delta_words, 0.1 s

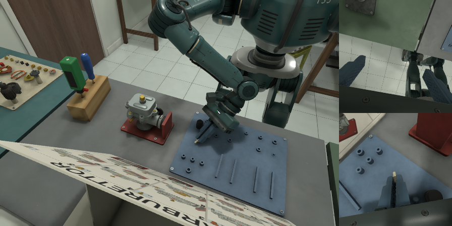R 106 541 395, -58 76 -31, -48 0 88, 5. L 642 256 313, 0 100 0, -93 0 37, 110. Base. Camera 563, 0 73 68, 100 0 0

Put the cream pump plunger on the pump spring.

R left 3 up 35 tipaway 0 L right 0 B500500500
